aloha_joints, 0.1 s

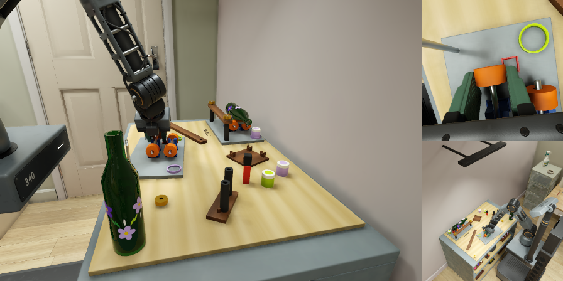R joints -14 34 122 72 31 -134, 435 186 56, 7 53 -85, 99 -14 0, 35. Torso joints 411. Base. Camera 444 -528 317, 21 90 -37, 97 -22 1
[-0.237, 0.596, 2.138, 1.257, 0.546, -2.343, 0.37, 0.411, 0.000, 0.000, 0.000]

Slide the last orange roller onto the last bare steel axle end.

[-0.235, 0.602, 2.138, 1.264, 0.546, -2.353, 0.32, 0.411, 0.000, 0.000, 0.000]
